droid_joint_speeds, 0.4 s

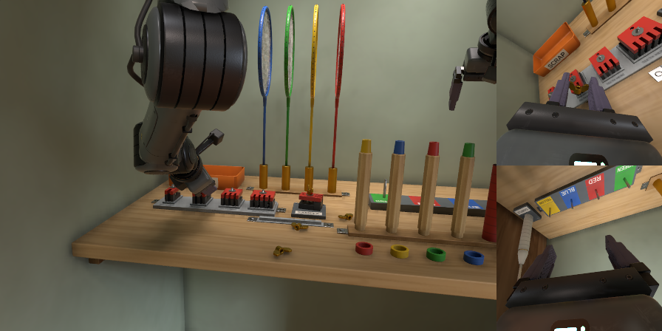R joints -2 18 0 123 -70 -79 88, 460 -257 268, 57 -8 -82, 16 99 2, 94. L joints -24 -9 30 93 -31 -9 124, 395 342 75, 87 -2 -49, -38 -65 -65, 37. Torso joints 533. Base. Camera -450 80 318, 96 18 -22, 19 -98 1

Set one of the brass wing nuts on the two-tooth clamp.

[0.00, 0.00, 0.01, 0.00, -0.01, 0.00, 0.00, 0.00, 0.51, 0.35, 0.47, -1.09, -0.65, 1.19, 1.03, 1.00, 0.000, 0.000, 0.000, 0.000]
